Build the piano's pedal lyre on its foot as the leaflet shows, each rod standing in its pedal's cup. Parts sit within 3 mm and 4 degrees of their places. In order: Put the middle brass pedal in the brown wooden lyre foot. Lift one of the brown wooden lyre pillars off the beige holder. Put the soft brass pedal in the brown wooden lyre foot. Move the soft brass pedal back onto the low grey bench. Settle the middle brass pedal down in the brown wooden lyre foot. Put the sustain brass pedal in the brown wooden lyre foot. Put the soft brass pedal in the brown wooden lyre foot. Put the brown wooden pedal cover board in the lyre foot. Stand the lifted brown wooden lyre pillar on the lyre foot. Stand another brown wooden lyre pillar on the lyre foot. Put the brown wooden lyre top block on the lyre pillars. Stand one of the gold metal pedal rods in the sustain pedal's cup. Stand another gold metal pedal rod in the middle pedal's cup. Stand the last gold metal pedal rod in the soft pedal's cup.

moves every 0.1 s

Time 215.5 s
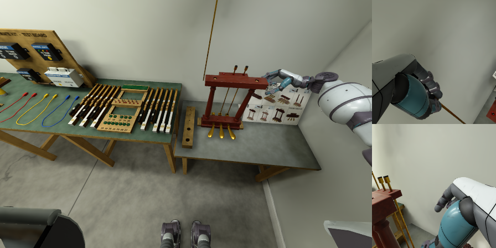C553 R617617413421562498475472593047t522512653i521604654m509554593e644581283 L527516424501599511447510416001t522454653i534433655m509432655e421480331

L524457491501499499500e526481494
L525462491500499499500
L525464491500499498500
L523475492499500498500
L520481493
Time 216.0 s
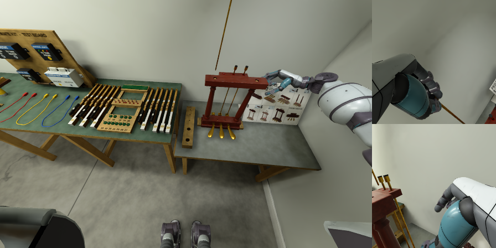C553 R617618413421562497475472593047t522512653i521604654m509554593e644581283 L541495419504599510448511415001t522454653i534433655m509432655e433473329

L518486494499500499500
L515491494e513494496
L513496494500500498500e509496499
L510498495e505497499
L507503497
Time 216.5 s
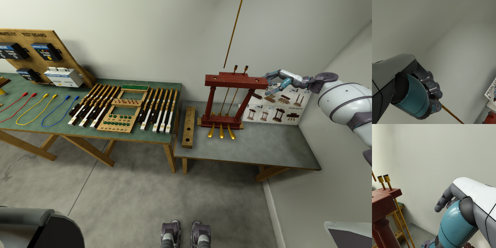C553 R617617412421562497475472593047t522512653i521604654m509554593e644581283 L549491415506599509448511415001t522454653i534433655m509432655e440471327

L504504499
L502505500499500499500
L500504500
hold
hold
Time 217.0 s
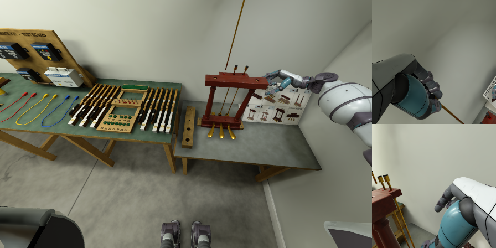C553 R617617412421562497475472593047t522512653i521604654m509554593e644581282 L550493415507599509448511415001t522454653i534433655m509432655e440472328

hold
hold
hold
L500501501
L499502501
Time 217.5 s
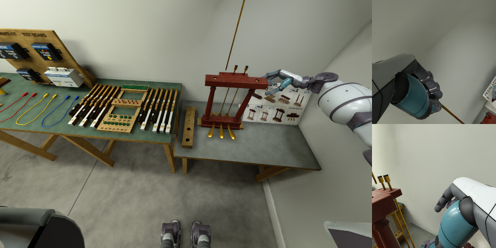C553 R617617412421562497475472593047t522512653i521604654m509554593e644581283 L550493415507599509448511415001t522454653i534433655m509432655e440472328

L498503501
L498504500
L498504500
L498504501
L497504501
